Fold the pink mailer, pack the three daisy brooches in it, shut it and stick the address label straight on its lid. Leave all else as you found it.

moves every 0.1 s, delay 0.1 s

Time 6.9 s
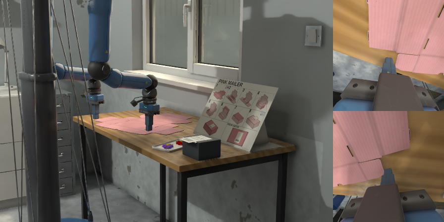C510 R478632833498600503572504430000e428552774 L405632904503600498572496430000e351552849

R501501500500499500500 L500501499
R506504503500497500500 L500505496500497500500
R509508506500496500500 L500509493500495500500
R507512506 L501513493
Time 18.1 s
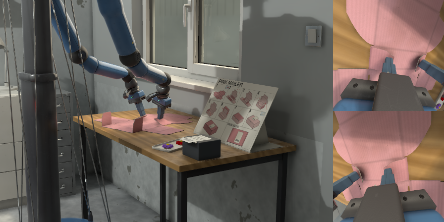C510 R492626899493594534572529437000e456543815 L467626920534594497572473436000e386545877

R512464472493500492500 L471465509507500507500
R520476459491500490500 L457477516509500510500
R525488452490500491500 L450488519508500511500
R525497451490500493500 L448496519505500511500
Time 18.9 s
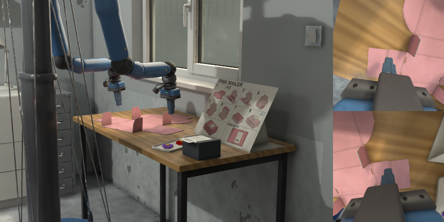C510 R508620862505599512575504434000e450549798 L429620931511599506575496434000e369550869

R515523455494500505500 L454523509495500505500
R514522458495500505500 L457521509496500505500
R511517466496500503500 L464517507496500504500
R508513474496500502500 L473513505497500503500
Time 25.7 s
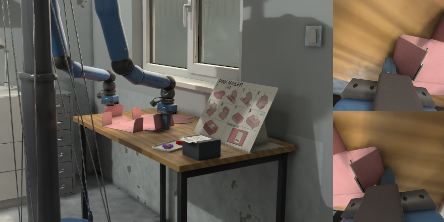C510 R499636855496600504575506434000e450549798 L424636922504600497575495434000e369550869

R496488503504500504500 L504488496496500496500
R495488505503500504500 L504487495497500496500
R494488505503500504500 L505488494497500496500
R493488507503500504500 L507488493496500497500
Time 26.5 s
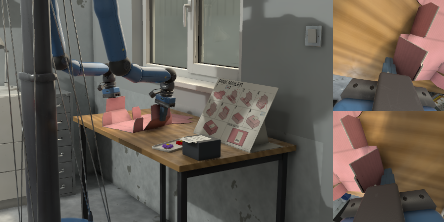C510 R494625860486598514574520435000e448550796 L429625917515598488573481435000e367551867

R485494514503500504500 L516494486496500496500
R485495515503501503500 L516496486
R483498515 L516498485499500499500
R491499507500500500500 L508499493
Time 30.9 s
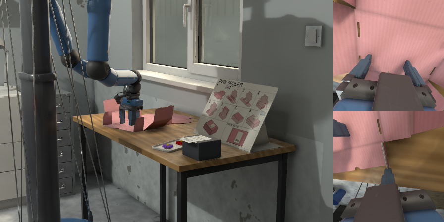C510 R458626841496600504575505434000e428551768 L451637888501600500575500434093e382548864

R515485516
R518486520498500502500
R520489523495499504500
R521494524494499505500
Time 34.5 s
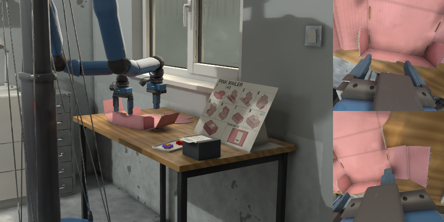C510 R490613877504599510575503434000e448548804 L444619879501600501575500434093e367551858

R534501538512500487500 L500512499
R534502538512500488500
R534506537511501491500
R533512535510501494500
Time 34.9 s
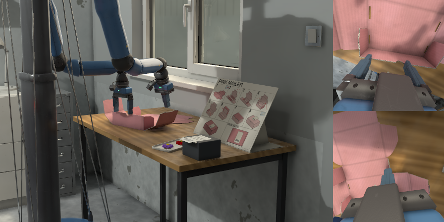C510 R505614894521594526575502434000e452545811 L444619879501600501575500434093e367551858

R526520528508500497500
R517527519506500499500
R509529509505500499500
R502527501503500498500
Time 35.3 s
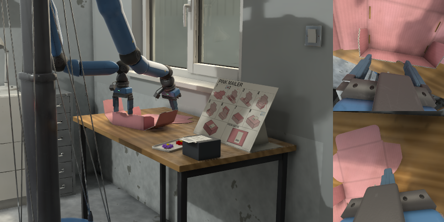C510 R512623902524590535575505435000e459539820 L444619879501600501575500434093e367551858

R496517494501500499500
R493507491
R493501491499500501500
R495496493
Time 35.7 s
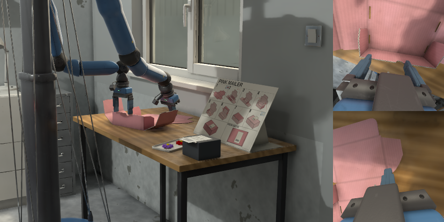C510 R510627899525590536576505435000e457541817 L444619879501600501575500434093e367551858

R495493493498500502500
R494491492498500503500
R492488490497500503500
R489487486497500503500
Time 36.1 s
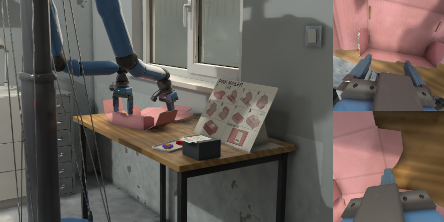C510 R507623897523591534575506435000e455544813 L444619879501600501575500434093e367551858

R486489484497500503500 L500512500
R484493481496500503500
R482501478495500504500
R481506477494499505500
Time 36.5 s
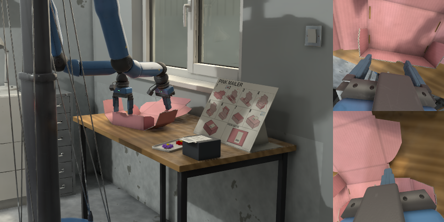C510 R502616890521593532575506434000e450547806 L444619879501600501575500434093e367551858

R481511478494499505500
R483514480495500504500
R485516481495500504500
R488517484494500505500
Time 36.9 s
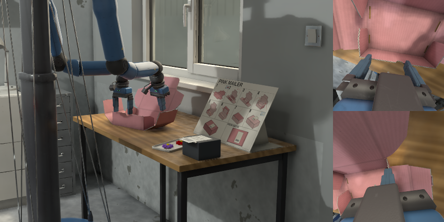C510 R493617881516595526575505434000e444550798 L444619879501600501575500434093e367551858

R491515487493499507500
R492511489492499508500
R492508489490500509500
R491507488489500509500
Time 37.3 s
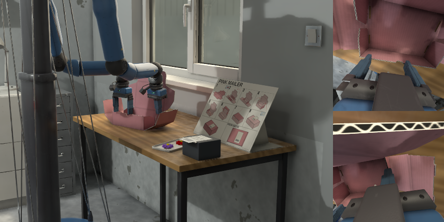C510 R489619876507598516576505435000e445550798 L444619879501600501575500434093e367551858

R492505489491499508500
R493504490493499506500
R493505491496500504500
R494507492
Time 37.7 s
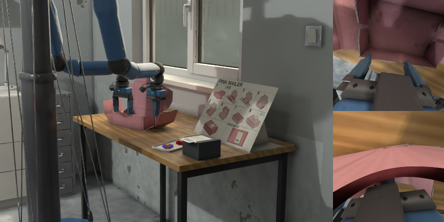C510 R485621870497600504575505434000e446549801 L444619879501600501575500434093e367551858

R497508495
R500507499
hold
hold
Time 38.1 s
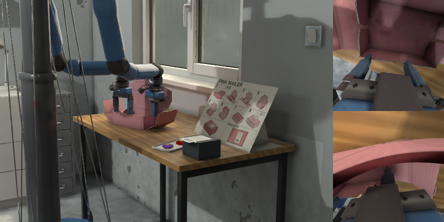C510 R484622869496600504575506434000e446549800 L444619879501600501575500434093e367551858

R501505501 L500500499
L499488502499500501460
L500476515500500498460
L499471528501500496460
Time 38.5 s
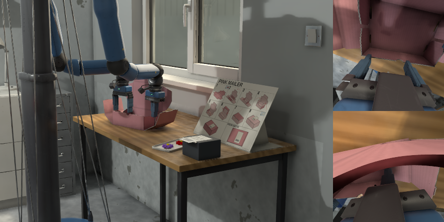C510 R484622869496600504575506434000e445550799 L444615880501600500575500433094e367552858

L498477539501499494500
L498483547501499493462
L498486549502499493500
L496487548502499493500
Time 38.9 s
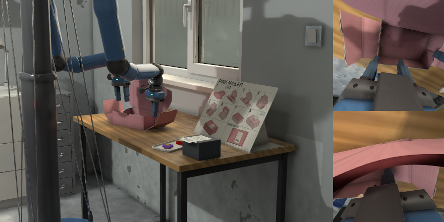C510 R484622869496600504575506434000e446549800 L442605901512599502575492434054e366552861

L488491545500499491500
L479496542499498488500
L470501537498498487500
L466503533498498486500
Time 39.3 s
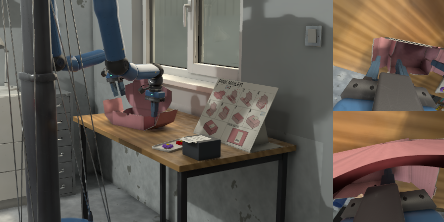C510 R484622869496600504575506434000e446549800 L433602919529596501574478436045e361552861

L466504531498498486500
L468506529497498486500
L476515522496497485500
L485525514495497485500
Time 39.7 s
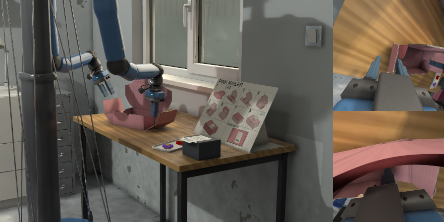C510 R484622869496600504575506434000e446549800 L420604930547588498570461439045e358552859

L494533506495497485500
L501535501495497486500
L503530498495497489500
L502523498496497492500
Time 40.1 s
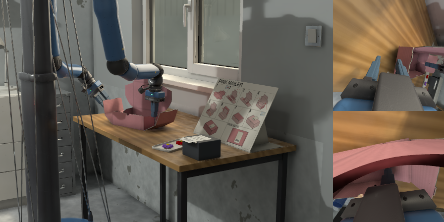C510 R484622869496600504575506434000e446549800 L418619932567574493560440447045e358552863

L501513499498498496500
hold
hold
hold
hold
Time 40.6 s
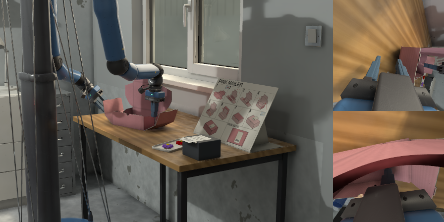C510 R484622869496600504575506434000e446549800 L418622932570571493559437449045e358552864

hold
L501501501
L502502501
hold
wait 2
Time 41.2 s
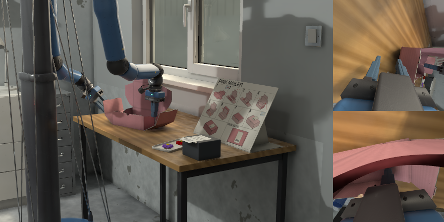C510 R484622869496600504575506434000e446549800 L418623932570571493559437449045e358552864

L509502492501500499500
L518503484502499498500
L523503480502497498500
L524502479503497498500
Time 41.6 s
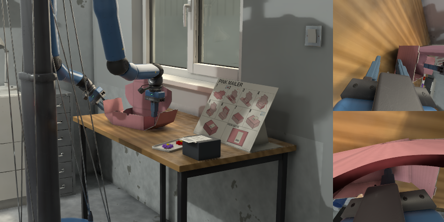C510 R484622869496600504575506434000e446549800 L425624926572570496559437449045e357552859

L523501479504497498500
L523499479504496498500
L523496479505497500500
L523494479507499504500
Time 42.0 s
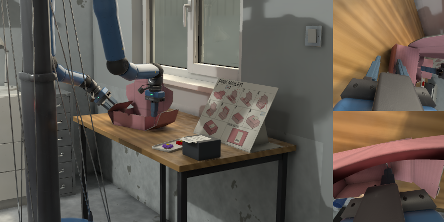C510 R484622869496600504575505434000e446549800 L433622919574567504559438448045e355552853

L521496480509500509500
L519500482510500513500
L514505485511500515500
L510508489512501516500
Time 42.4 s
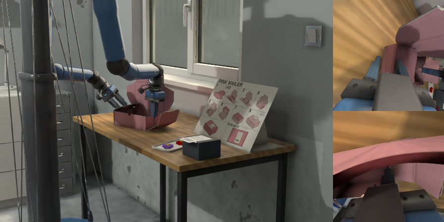C510 R484622869496600504575506434000e446549800 L442618911563576517568457441044e349552849

R501505501 L508511492512501516500
L506512495512501516500
L505509496512501515500
L503510497512500514500
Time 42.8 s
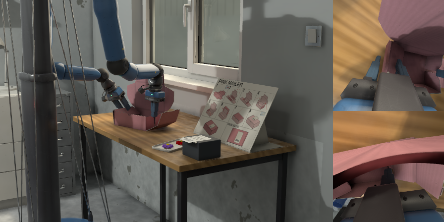C510 R484622869496600504575506434000e446549800 L445620908548583529574480435045e350552851

L502512499509500512497
L499514500506500509500
L498515502504499506500
L498514502502500503486
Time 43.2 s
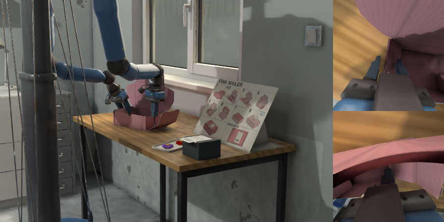C510 R484622869496600504575506434000e446549800 L446624907536584540575499434042e354552855

L497514503
L496513505501500500492
L495511509506500499500
L493511512511500499476
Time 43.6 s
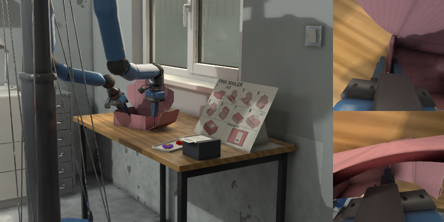C510 R484622869496600504575506434000e446549800 L446628908536583542575500434024e355552855

L495508510508500499500
L496506505
hold
L496507505
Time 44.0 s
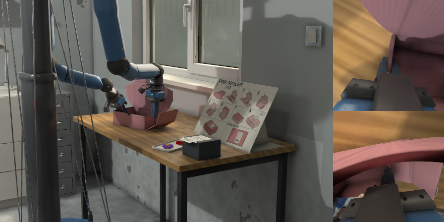C510 R484622869496600504575506434000e446549800 L445629909539579547575503434012e354552854

L496509505503499503500
L495512505
L495515505503499503500
L495517505
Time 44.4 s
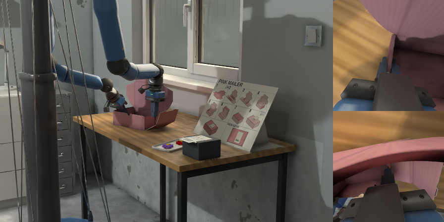C510 R484622869496600505575506434000e446549800 L445629909539579548575503434012e354552854

L495518505503499503509
hold
L495520505
L494523505
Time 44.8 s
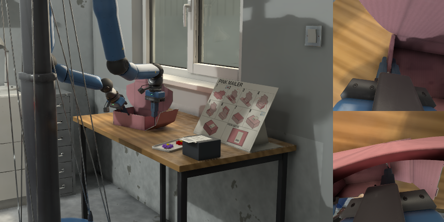C510 R484622869496600505575506434000e446549800 L445631910539578549575504434015e354552855

L497519505
L497518505
L497517505
L497516505502500501510
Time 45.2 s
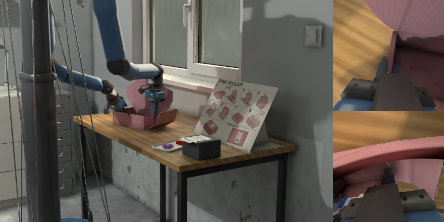C510 R484622869497600505575506434000e446549800 L444632909537579548575505434015e356552855

L497516506503500501509
L498514506504499500500
hold
hold
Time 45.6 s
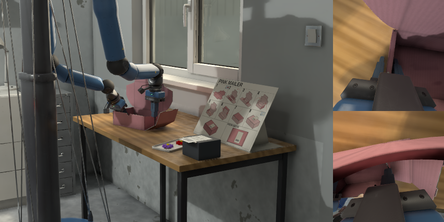C510 R484622869497600505575506434000e446549800 L444633909535581547574506434024e356552855

hold
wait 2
R501495500
R503484499499500501540
R507472500501500500540
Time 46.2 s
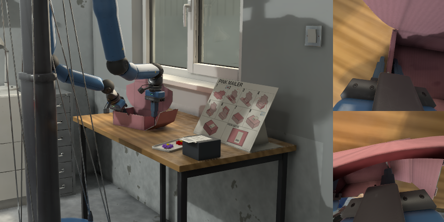C510 R484620868496600504575506434000e445550799 L444633909535581547574506433024e356552855

R511465500504500498540
R516464500510501497540
R521469499514502498533
R529482489514502501500
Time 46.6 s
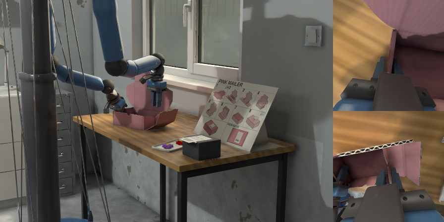C510 R488607868499599512575509434026e444550795 L444633909535581547574506433024e356552855

R536495478513502503500
R538503472512501504500
R537504472511501504500
R537505472511502504500
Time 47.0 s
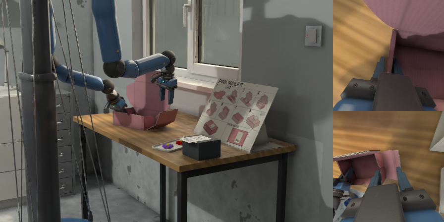C510 R501602859496595532573525436045e443551789 L444633909535581547574506433024e356552855

R535507473512502504500
R526517480513503506500
R517527489514503507500
R507533497513503507500
